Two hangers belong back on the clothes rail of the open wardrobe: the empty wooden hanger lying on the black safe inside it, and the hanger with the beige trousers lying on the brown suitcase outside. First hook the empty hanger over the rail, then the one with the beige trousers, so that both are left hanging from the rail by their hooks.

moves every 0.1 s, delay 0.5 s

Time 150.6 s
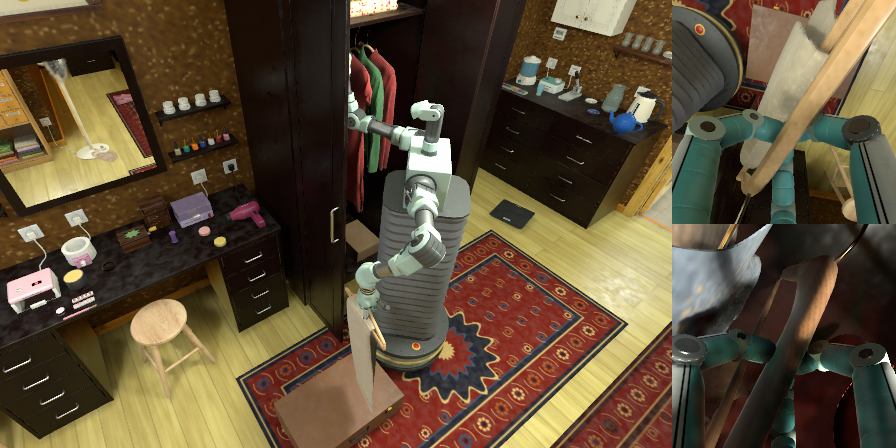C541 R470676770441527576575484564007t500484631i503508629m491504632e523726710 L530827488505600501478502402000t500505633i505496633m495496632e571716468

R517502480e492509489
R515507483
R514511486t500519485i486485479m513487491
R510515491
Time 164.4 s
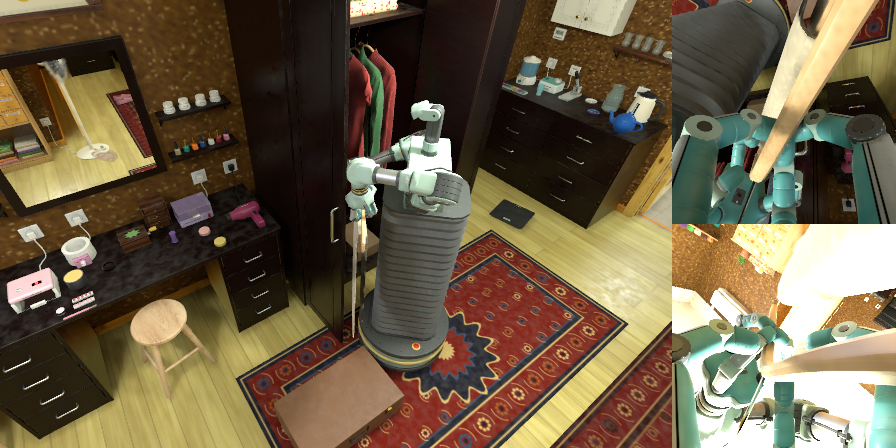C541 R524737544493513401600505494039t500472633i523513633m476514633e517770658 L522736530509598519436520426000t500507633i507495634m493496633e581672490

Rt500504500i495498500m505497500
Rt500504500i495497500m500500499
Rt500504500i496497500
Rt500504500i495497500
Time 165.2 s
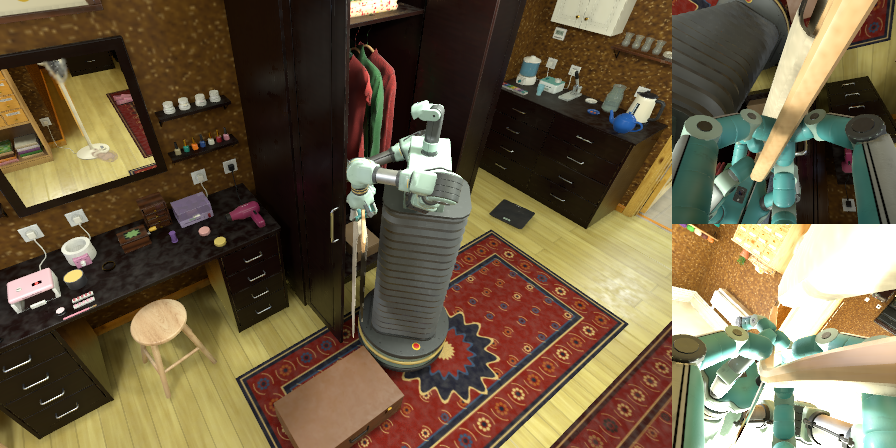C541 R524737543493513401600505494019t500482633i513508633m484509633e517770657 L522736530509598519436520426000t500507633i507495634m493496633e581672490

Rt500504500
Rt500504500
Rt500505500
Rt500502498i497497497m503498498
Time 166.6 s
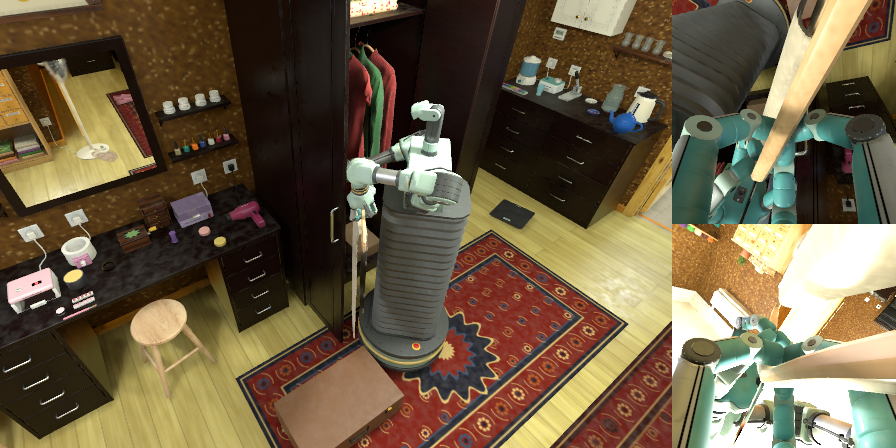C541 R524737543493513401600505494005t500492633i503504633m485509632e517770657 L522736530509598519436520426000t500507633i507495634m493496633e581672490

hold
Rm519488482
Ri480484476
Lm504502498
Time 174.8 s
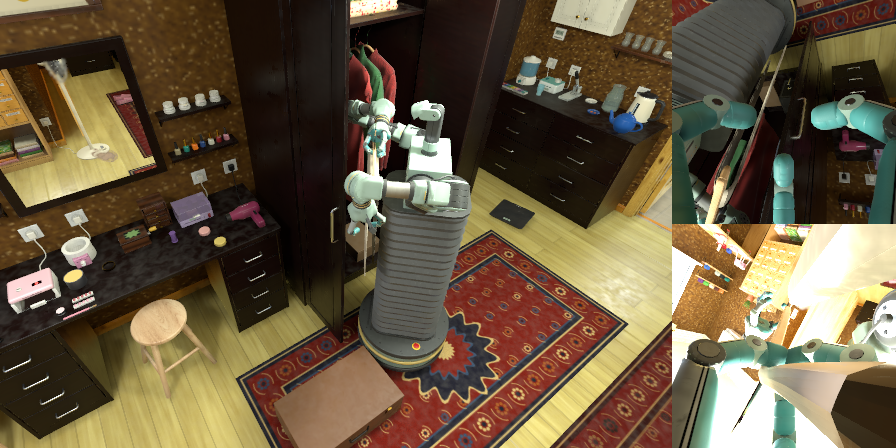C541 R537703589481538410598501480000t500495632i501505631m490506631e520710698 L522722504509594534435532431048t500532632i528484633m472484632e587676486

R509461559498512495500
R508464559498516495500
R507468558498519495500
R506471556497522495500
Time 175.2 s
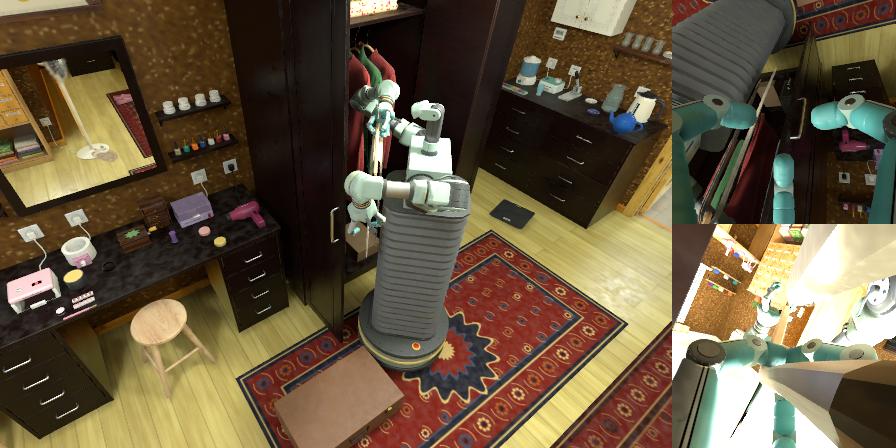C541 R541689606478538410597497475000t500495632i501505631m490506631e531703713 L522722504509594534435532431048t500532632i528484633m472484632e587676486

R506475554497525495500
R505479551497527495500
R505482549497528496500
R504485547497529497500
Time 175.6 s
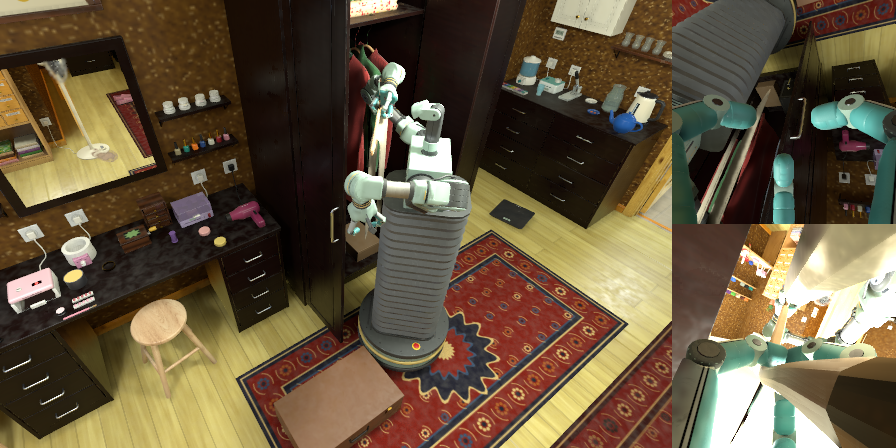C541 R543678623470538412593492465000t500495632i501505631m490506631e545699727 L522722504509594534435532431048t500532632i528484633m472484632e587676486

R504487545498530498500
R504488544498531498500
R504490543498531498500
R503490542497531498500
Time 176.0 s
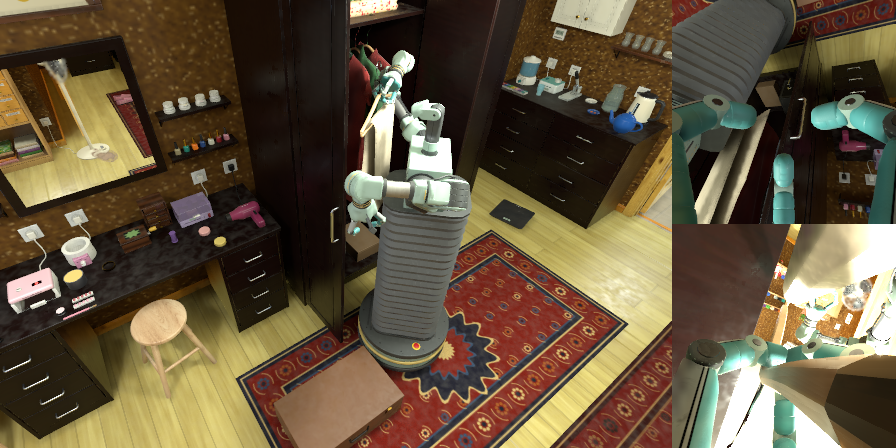C541 R543670640452538421582486444000t500495632i501505631m490506631e562696737 L522722504509594534435532431048t500532632i528484633m472484632e587677486

R503491542498531499500
R502492542498531499500
R502492543498532499500
R502493543498532500500
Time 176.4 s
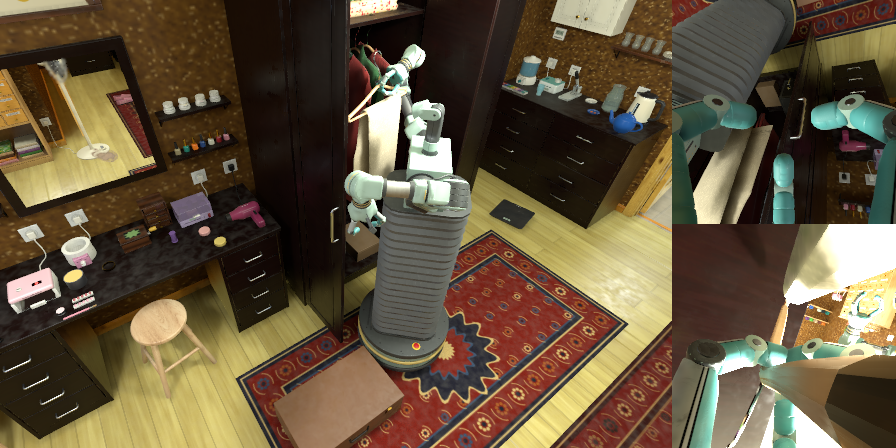C541 R543667655432538437562482423000t500495632i501505631m490506631e577693741 L522722504509594534435532431048t500532632i528484633m472484632e586676486

R502493544498532500500
R501494544498531500500
R500494543498530500500
R500495541499529500500
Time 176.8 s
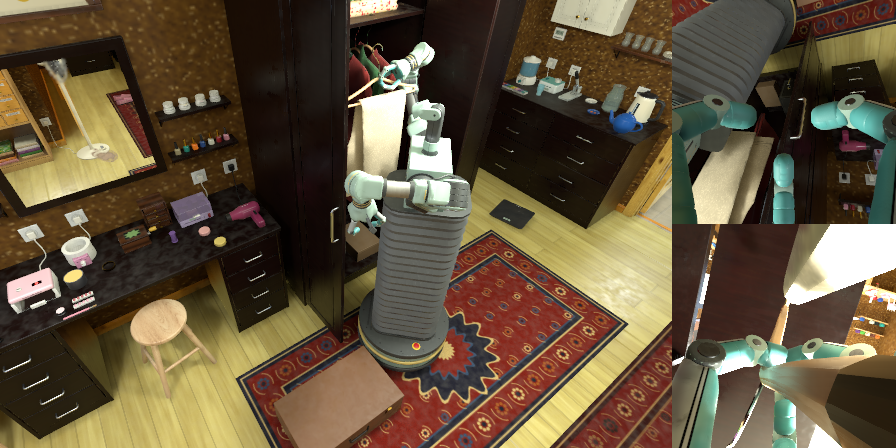C541 R543665666418538456539480410000t500495632i501505631m490506631e588690743 L522722504509594534435532431048t500532632i528484633m472484632e586676486

R500495537499526500500
R500496532499523500500
R500496526499519500500
R500497520500515500500
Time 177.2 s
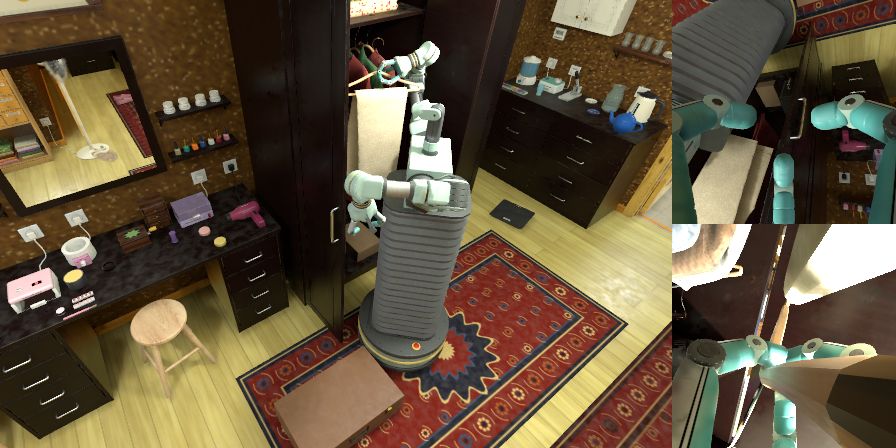C541 R543663680409538483509478403000t500495632i501505631m490506631e596687742 L522722504509594534435532431048t500532632i528484633m472484632e586676486

R501497513500510500500
R501497508500506500500
R502497504500504500500
hold
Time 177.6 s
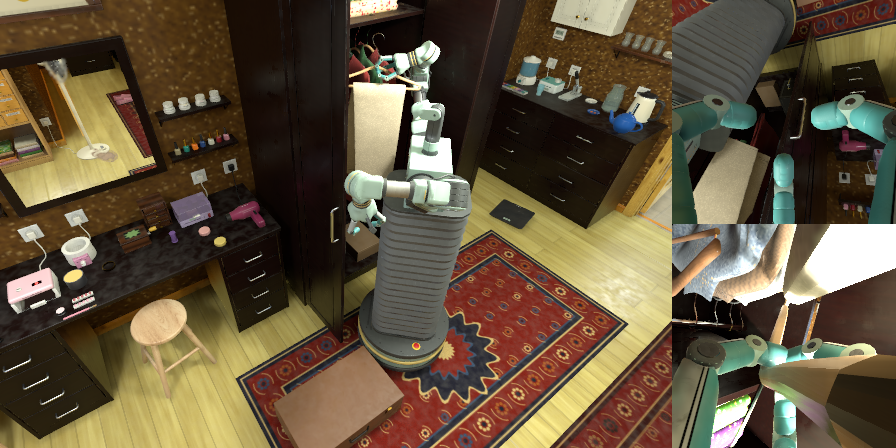C541 R542662695408538511479476405000t500495632i501505631m491506631e601685741 L522722504509594534435532431048t500532632i528484633m472484632e586676486

R502498500
hold
hold
hold
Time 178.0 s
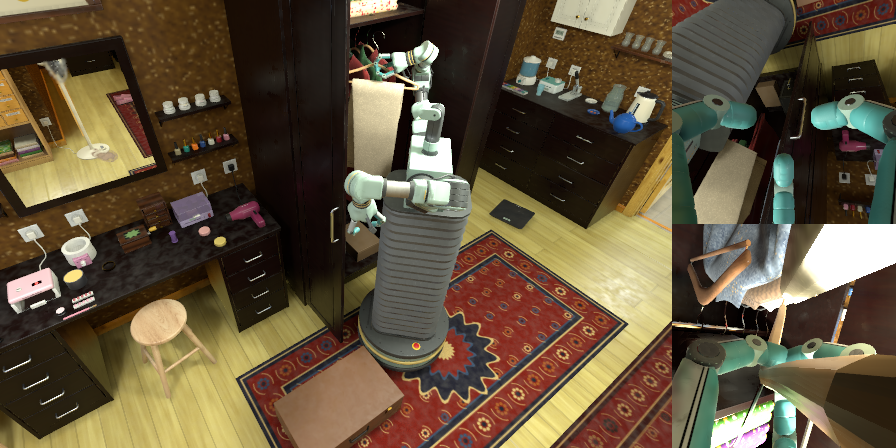C541 R541662700410538522468476409000t500495632i501505631m491506631e603684740 L522722504509594534435532431048t500532632i528484633m472484632e586676486

R502498499
R502499498
hold
R502499498
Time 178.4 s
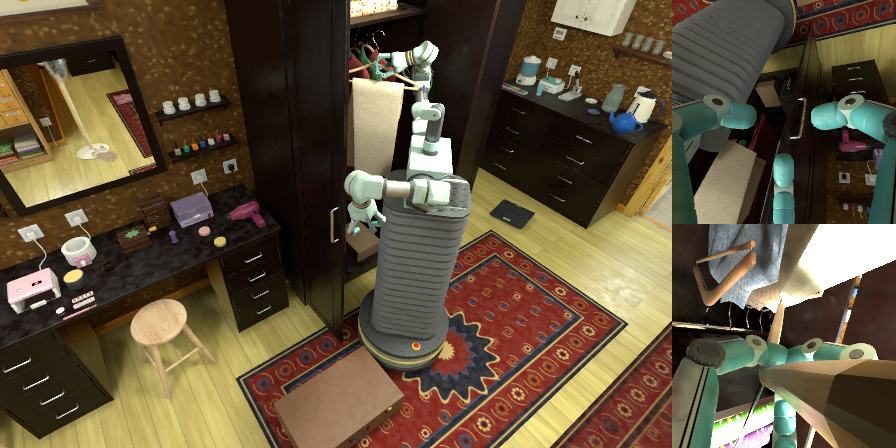C541 R541662701411538524465476409000t500495632i501505631m491506631e603684740 L522722504509594534435532431048t500532632i528484633m472484632e586676486

hold
hold
R502496501
R502494503500502500500
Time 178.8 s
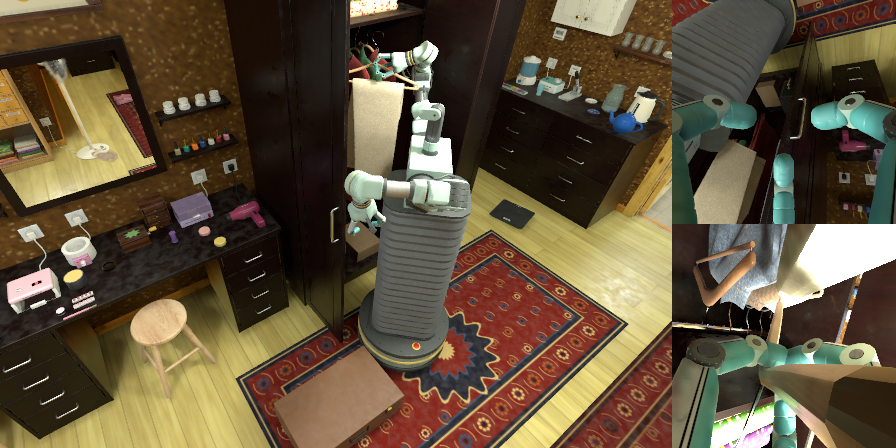C541 R541662701411538524465476409000t500495632i501505631m491506631e603684740 L522722504509594534435532431048t500532632i528484633m472484632e586676486

R503491508500504500500
R504488513501507500500
R504485520501511500500
R503484525501515500500
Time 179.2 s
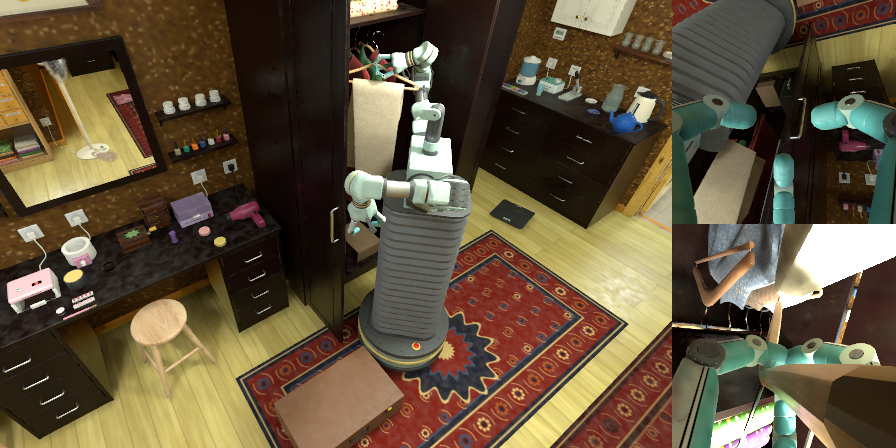C541 R541663701411538524465476409000t500495632i501505631m491506631e603684740 L522722504509594534435532431048t500532632i528484633m472484632e586676486

R501487531501518500500
R498493534501520501500
R493502536501521500500e495501501
R489511537501521500500
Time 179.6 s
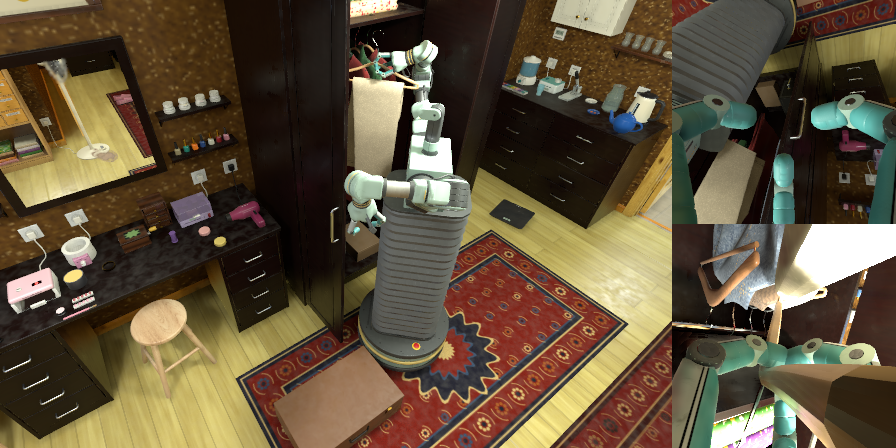C541 R541661703412538527463476410000t500495632i501505631m491506631e604683739 L522722504509594534435532431048t500532632i528484633m472484632e586676486

R484520536501520500500
R480526536501518500500
R477530535501515500500
R475531534501513500500
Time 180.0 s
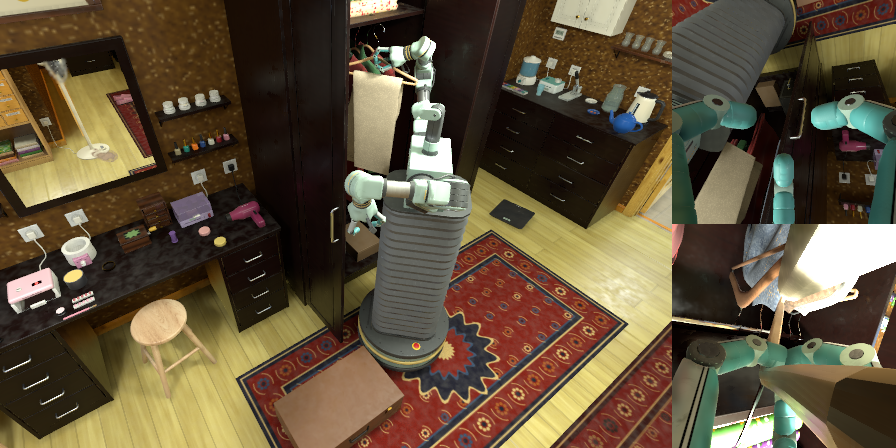C541 R541658711417538541449477417000t500495632i501505631m491506631e605681738 L522722504509594534435532431048t500532632i528484633m472484632e586676486

R473531534501511500500
R471530535501509499500
R470529535501508499500
R469527536501506499500
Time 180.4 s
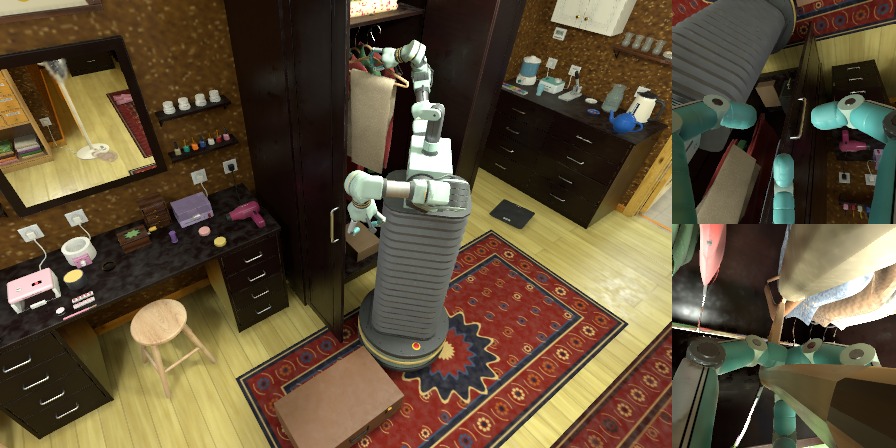C541 R537663723427538557433478429000t500495632i501505631m491506631e603683740 L522722504509594534435532431048t500532632i528484633m472484632e586677486

R469524537501505500500
R469522538501504500500
R468520539501504500500
R468518539
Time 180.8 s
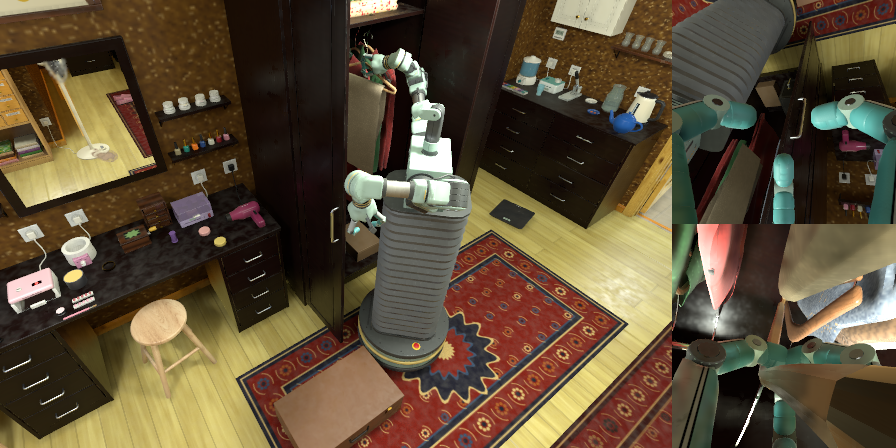C541 R528673734435537566425479438000t500495632i501505631m491506631e598690744 L522722504509594534435532431048t500532632i528484633m472484632e586677486

R467516540
R467513540501502500500
R468511540
R470509537
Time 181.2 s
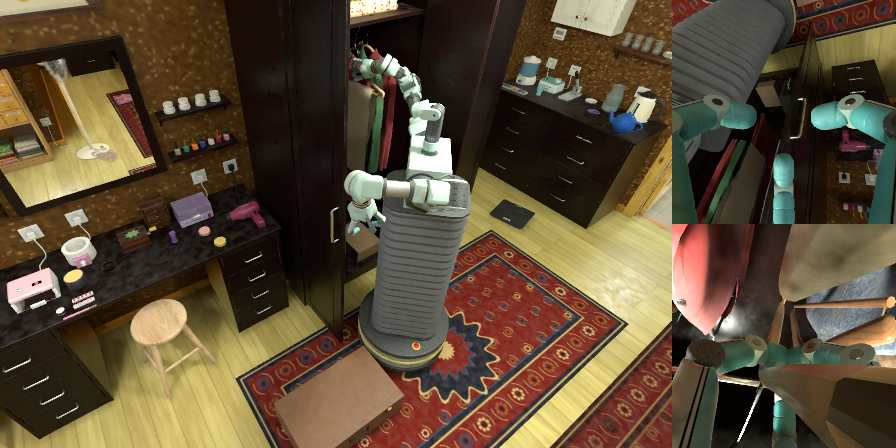C541 R518682746439538570421480442000t500495632i501505631m491506631e592700748 L522722504509594534435532431048t500532632i528484633m472484632e586677486

R475506531
R480504525
R487501517
R492499510
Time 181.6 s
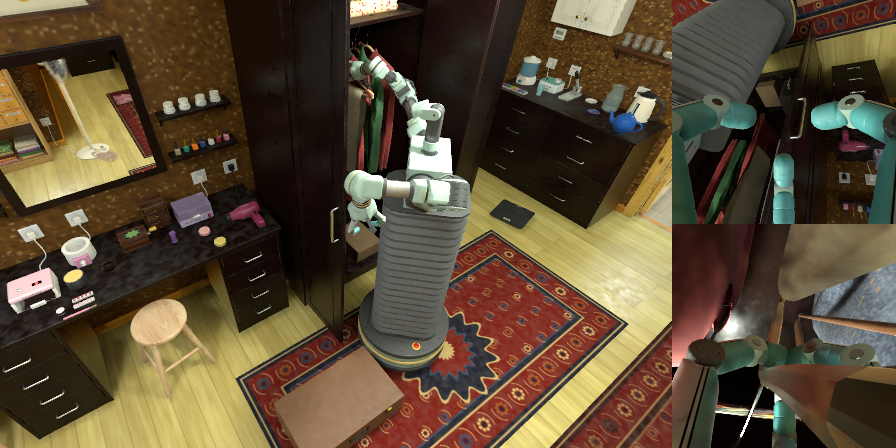C541 R507688758441538571420480444000t500495632i501505631m491506631e587708750 L522722504509594534435531431048t500532632i528484633m472484632e587677486

R497498504
hold
hold
hold
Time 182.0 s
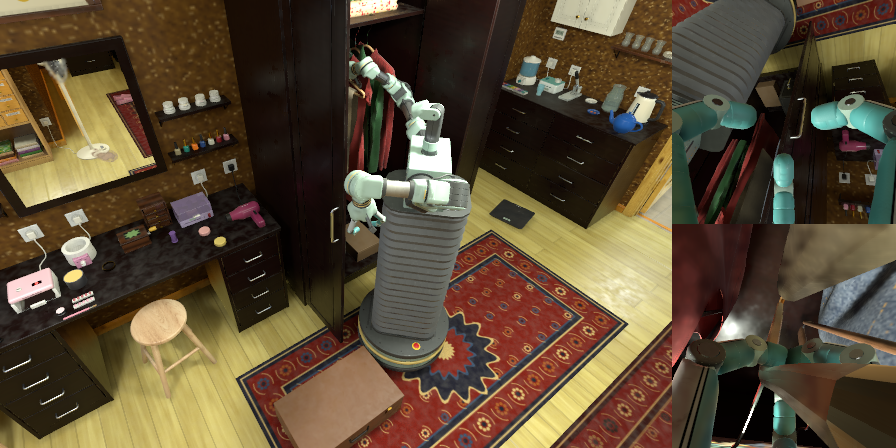C541 R498691769442538572419481445000t500495632i501505631m491506631e583712751 L522722504509594534435531431048t500532632i528484633m472484632e587677486

hold
hold
R502496498
R502496497
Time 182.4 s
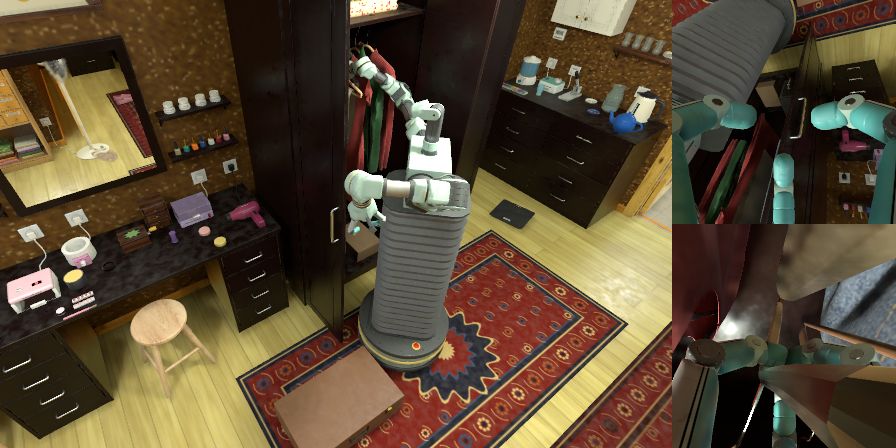C541 R496692772442537572419481445000t500495632i501505631m491506631e582713751 L522722504509594534435531431048t500532632i528484633m472484632e587677486

hold
hold
hold
hold
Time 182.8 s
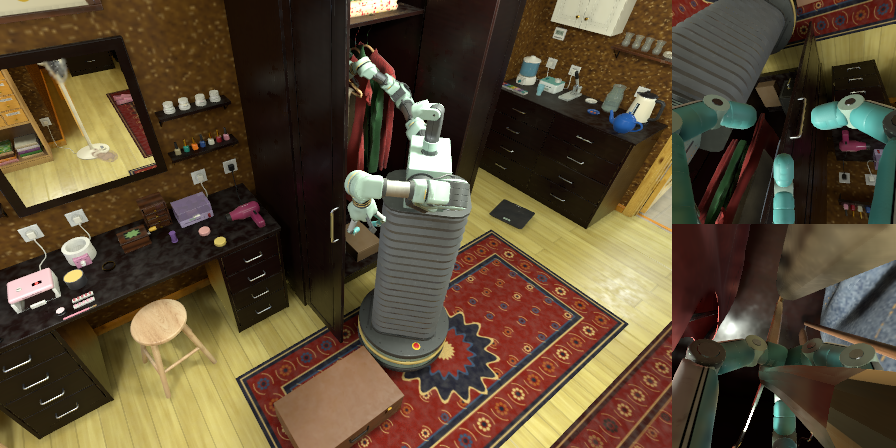C541 R496692773442537572419481445000t500495632i501505631m491506631e582713751 L522722504509594534435531431048t500532632i528484633m472484632e587677486

R498497503
R494497509
R485496520
R477496529
R471496538500501500500
R468496542
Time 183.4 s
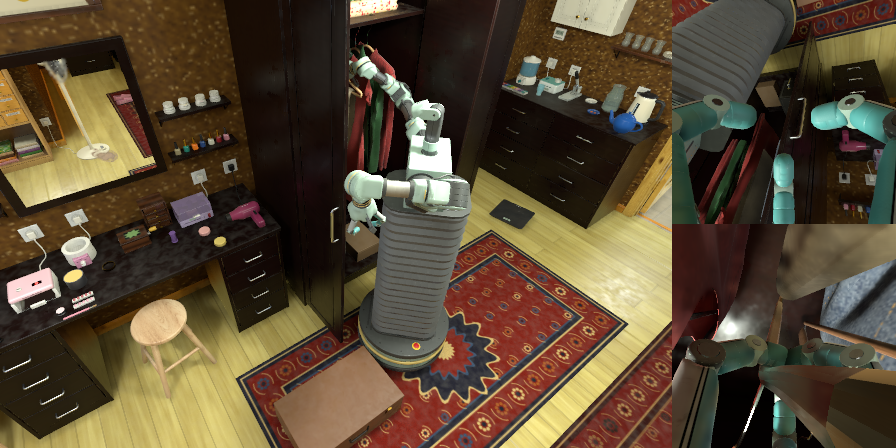C541 R496692772442537572419481445000t500495632i501505631m491506631e582712750 L522722504509594534435531431048t500532632i528484633m472484632e587677486

R467496543
R468494542
R473489536501501501500
R479481528
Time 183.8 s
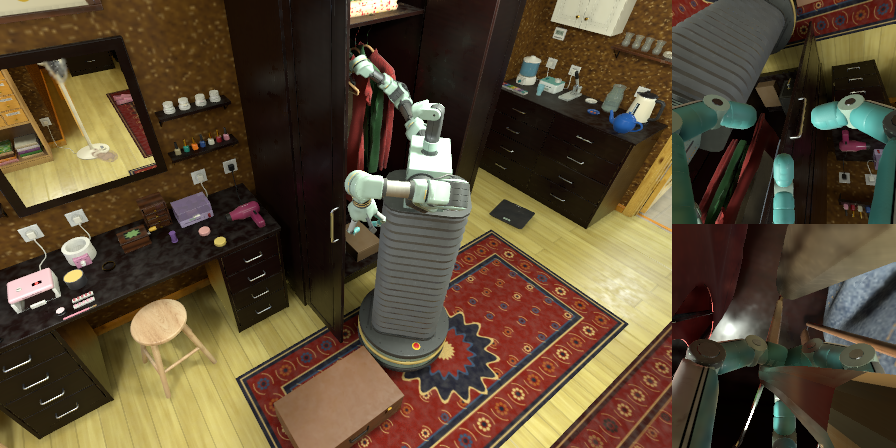C541 R491692778442538572419481445000t500495632i501505631m491506631e580712750 L522722504509594534435531431048t500532632i528484633m472484632e587677486

R488471516
R495462506
R501455499
R503453495
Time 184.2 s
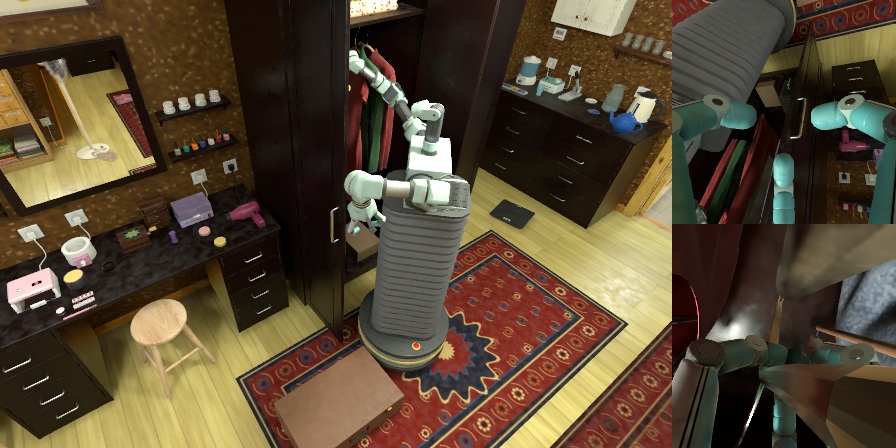C541 R480691792443538572418481445000t500495632i501505631m491506631e572711747 L522722504509594534435531431048t500532632i528484633m472484632e587677486

R506456492
R507462490
R510473485
R513483481
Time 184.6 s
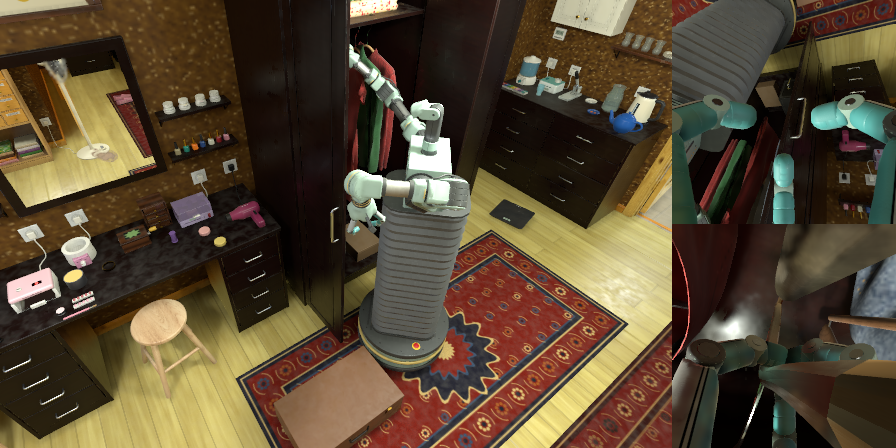C541 R475684798443538573418481446000t500495632i501505631m491506631e564706742 L522721505509594534435531431048t500532632i528484633m472484632e587677486

R516492478
R518497478
R517502479
R514507481e513509511
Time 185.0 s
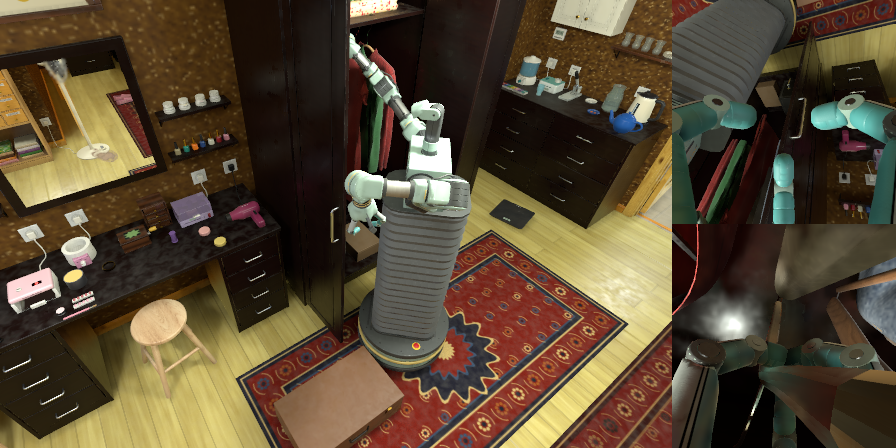C541 R476673797443537573418480446000t500495632i501505631m491506631e559698737 L522722504509594534435531431048t500532632i528484633m472484632e587677486

R511511485
R508514489
R505516493
R504518496
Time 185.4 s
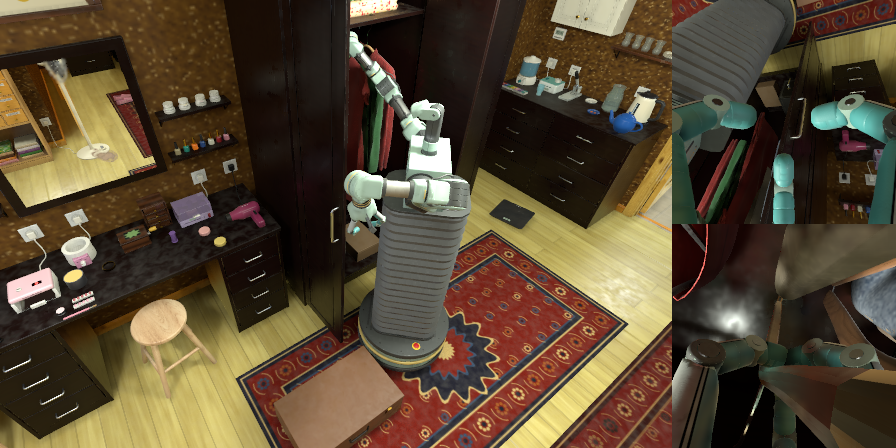C541 R480670791443537573418480446000t500495632i501505631m491506631e562698738 L522722504509594534435532431048t500532632i528484633m472484632e587677486

R502518497
R503516498
R502513498
R503508498
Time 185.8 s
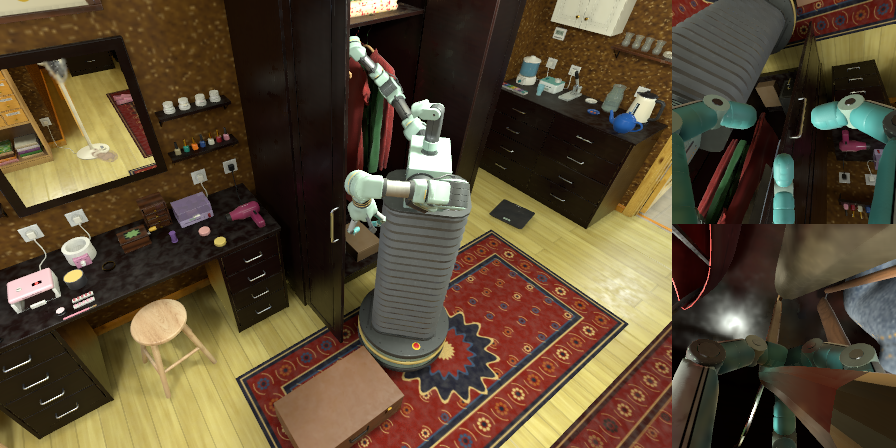C541 R483674787443537573418480446000t500495632i501505631m491506631e566701742 L522721504509594534435531431048t500532632i528484633m472484632e587676486

hold
R501504499
hold
hold
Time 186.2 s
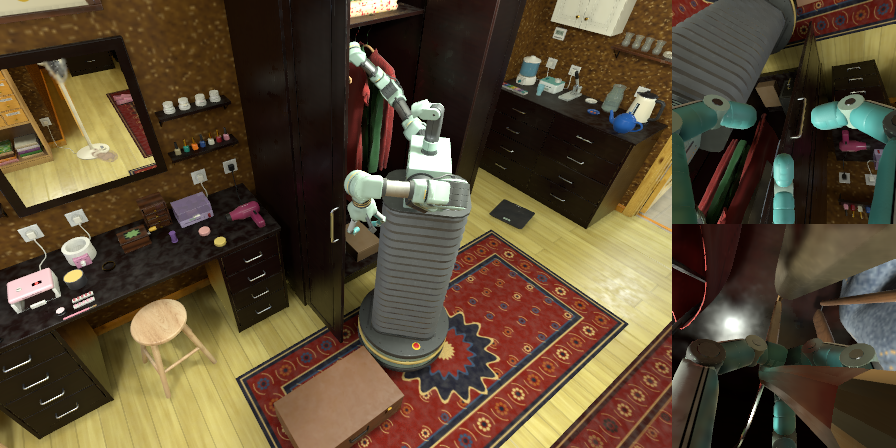C541 R483680786443537573418481446000t500495632i501505631m491506631e569705744 L522722504509594534435532431048t500532632i528484633m472484632e587676486

R500503500
hold
hold
hold
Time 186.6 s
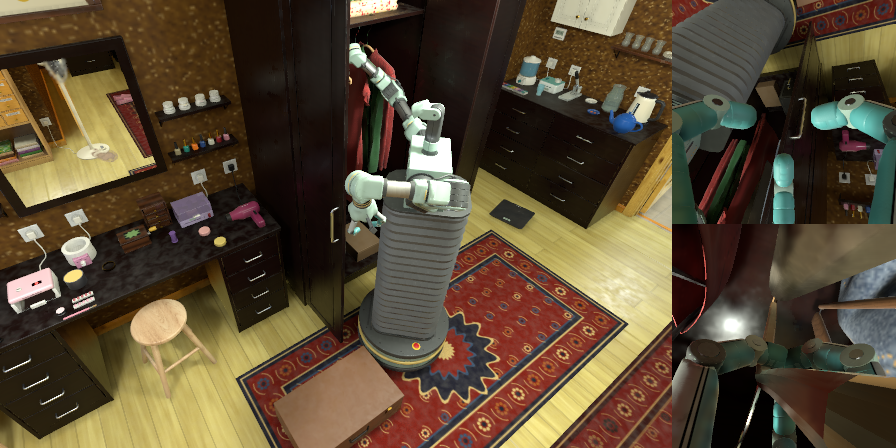C541 R484681786443537573418480446000t500495632i501505631m490506631e570706745 L522722504509594534435532431048t500532632i528484633m472484632e587676486

hold
Rt500512488i485488481m515491485
Rt500499496i499497494m505496495
Rt500487501i512505500m495502501
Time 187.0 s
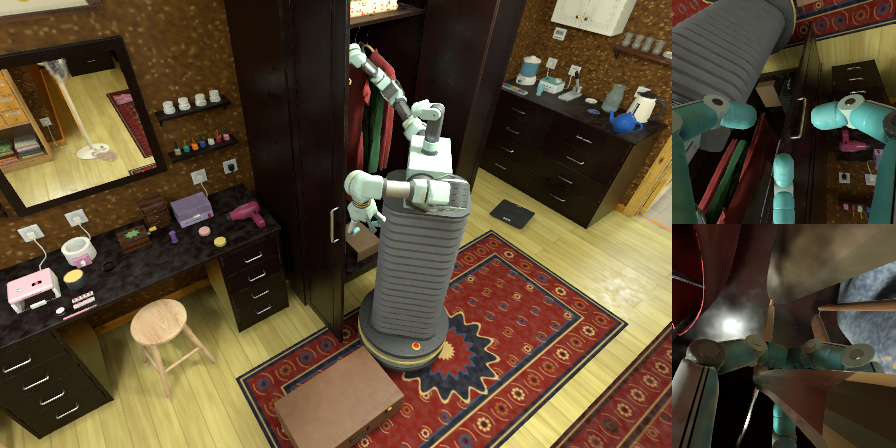C541 R484682786443538573418480446000t500495632i501505631m490506631e569707745 L522722504509594534435532431048t500532632i528484633m472484632e586676486

Rt500485502i515507502m492503502
Rt500489502
Rm495503502
Ri503501501m499501501
